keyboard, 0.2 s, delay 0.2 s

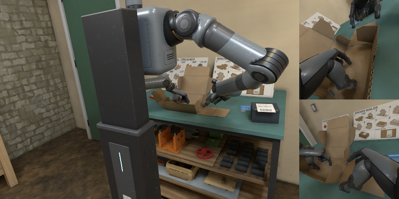R 299 408 1110, -63 68 38, 51 0 86, 49, tips 17 2 123, 28 91 125, 6 43 75, -13 40 66. L 165 464 1241, 1 100 0, -98 1 -19, 33, tips 16 -12 123, 27 -80 125, 6 -44 74, -13 -41 65. Base. Camera 482, -3 30 95, 99 10 0

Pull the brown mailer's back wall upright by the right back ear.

R> d8 r5 w10 i1 e2 j4
